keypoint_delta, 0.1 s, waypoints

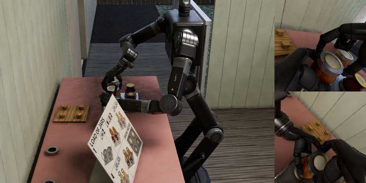R -132 902 1861, 0 100 -1, -97 -1 -25, 65, tips 9 7 124, 26 86 125, 8 89 125, -10 43 56, -22 42 51. L -136 949 1857, 33 41 85, 93 0 -36, 72, tips 14 -4 125, 24 -91 125, 7 -91 126, -10 -43 56, -22 -42 51. Base. Camera 1026, 0 44 90, 100 -1 0

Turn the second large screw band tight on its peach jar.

R498501500506499504496501505t497499500i500501500m500501500r499499500l501499500 L503499499499502501488503499t500501500i500499500m500499500r500500500l500500500 B500500500
